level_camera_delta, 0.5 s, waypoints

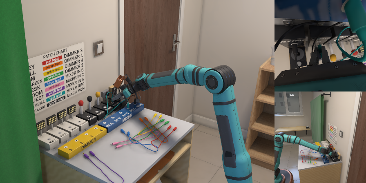R -130 880 1832, -81 56 14, -17 0 -99, 11. Camera 949, 1 41 91, 100 -2 0

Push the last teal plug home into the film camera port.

R499510500500500500489
